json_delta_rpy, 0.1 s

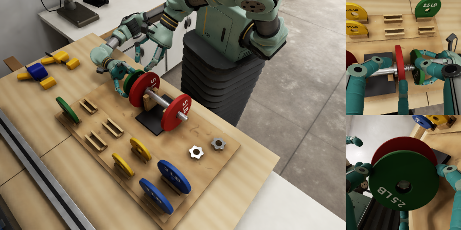R 500 -26 105, -25 97 0, 0 0 -100, 113, tips 0 -64 147, 55 35 146, -54 34 146. L 468 32 229, 63 1 -77, 49 -78 39, 46, tips 0 31 147, 27 -15 147, -26 -16 146. Base. Camera 720 585 738, -33 -49 -81, -83 55 1

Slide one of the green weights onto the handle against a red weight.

{"right": {"grip": 0.69}, "left": {"position": {"x": 12.6, "y": 20.2, "z": 0.1}, "rotation": {"roll": -3.1, "pitch": 2.0, "yaw": 4.2}}}
